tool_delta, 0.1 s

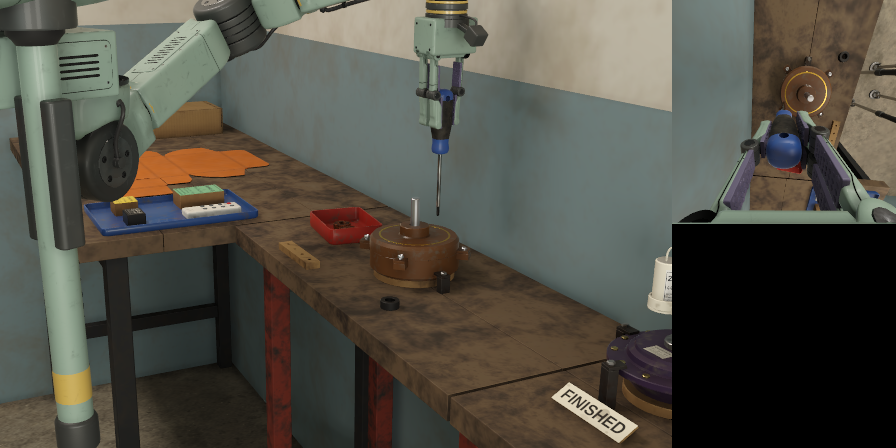R 166 232 1391, -1 100 2, -85 0 -52, 31. Base. Camera 1282, 0 28 96, 100 0 0

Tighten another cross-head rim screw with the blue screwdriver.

R472496500499500446491 B500500500
